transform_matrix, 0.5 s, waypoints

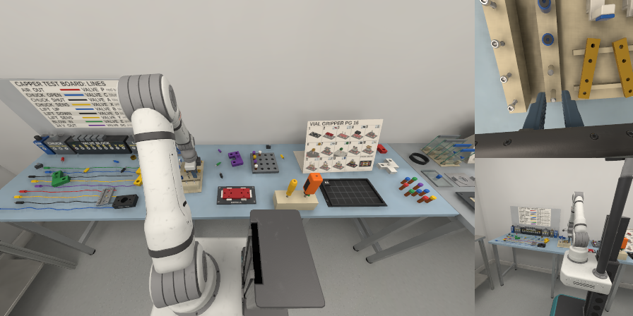R 154 -472 56, 0 1 -100, 9 -100 -1, 22. Base. Head -90 46. Camera -76 68 738, 0 -70 -72, -100 0 0
matrix: 0.996 0.093 -0.004 0.154 0.093 -0.996 0.006 -0.472 -0.003 -0.006 -1.000 0.056; gripper: 0.022
base: 0.000 0.000 0.000
head: -1.571 0.800

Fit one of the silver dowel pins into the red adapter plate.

matrix: 0.996 0.093 -0.003 0.154 0.093 -0.996 0.003 -0.472 -0.003 -0.003 -1.000 0.045; gripper: 0.000
head: -1.569 0.800
